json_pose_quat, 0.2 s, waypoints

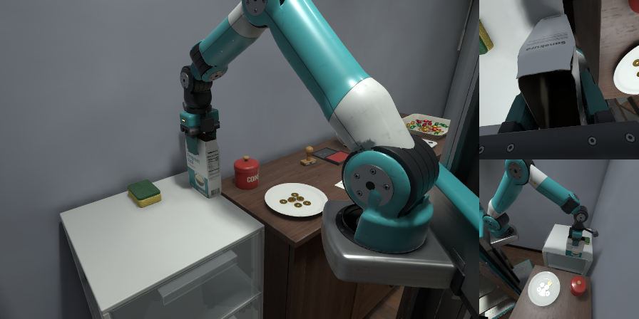R 612 -435 1020, 0 0 -100, -71 -71 0, 48. Camera 402 343 1343, 12 -90 -42, -99 -12 -2
{"arm": {"position": [0.612, -0.435, 1.020], "rotation": [0.001, 0.924, -0.382, -0.001], "gripper": 0.048}}

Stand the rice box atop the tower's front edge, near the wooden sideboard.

{"arm": {"rotation": [0.001, 0.924, -0.383, 0.000], "gripper": 0.044}}
